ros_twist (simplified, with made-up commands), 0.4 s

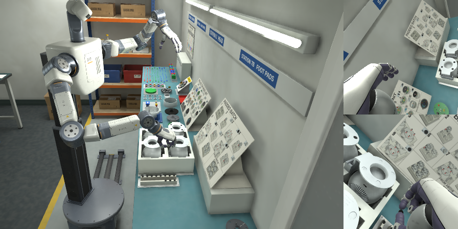R 616 -177 191, 5 3 -100, 87 49 6, 1, tips 18 34 106, 19 56 108, 7 44 70, -10 41 63, -21 40 56. L 470 343 572, 0 0 -100, -93 38 0, 96, tips 15 21 118, 21 -114 119, 4 -115 121, -13 -115 117, -28 -113 96. Base. Camera 858 -1173 929, -20 86 -47, 97 24 4

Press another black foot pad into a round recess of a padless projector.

right_twist: {linear: {x: 0.025, y: 0.165, z: -0.027}, angular: {x: -0.01, y: 0.01, z: 0.00}}
right_gripper: {position: 0.000}
right_thumb: {thumb_x: 0.000, thumb_y: 0.000, thumb_z: 0.000}
right_index: {index_x: 0.000, index_y: 0.000, index_z: 0.000}
right_middle: {middle_x: 0.000, middle_y: 0.000, middle_z: 0.000}
right_ring: {ring_x: 0.000, ring_y: 0.000, ring_z: 0.000}
right_little: {little_x: 0.000, little_y: 0.000, little_z: 0.000}
left_twist: {linear: {x: 0.000, y: 0.000, z: 0.000}, angular: {x: 0.00, y: 0.00, z: 0.00}}
left_gripper: {position: 0.096}
left_thumb: {thumb_x: 0.000, thumb_y: 0.000, thumb_z: 0.000}
left_index: {index_x: 0.000, index_y: 0.000, index_z: 0.000}
left_middle: {middle_x: 0.000, middle_y: 0.000, middle_z: 0.000}
left_ring: {ring_x: 0.000, ring_y: 0.000, ring_z: 0.000}
left_little: {little_x: 0.000, little_y: 0.000, little_z: 0.000}
cmd_vel: {linear: {x: 0.000, y: 0.000}, angular: {z: 0.000}}
